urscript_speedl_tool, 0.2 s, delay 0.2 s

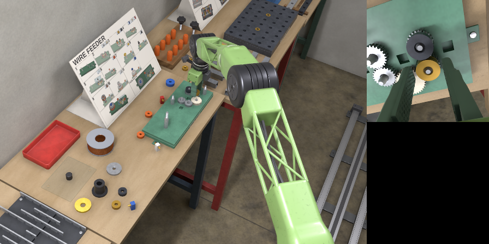R 174 1310 1420, 0 100 0, 50 0 87, 38. Base. Camera 1352, 7 72 69, 100 -9 0

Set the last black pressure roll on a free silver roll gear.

speedl(in_tool([-0.002, -0.204, -0.093, 0.00, 0.00, 0.00]), a=5)
rq_move(150)
set_base([0.000, 0.000, 0.00])
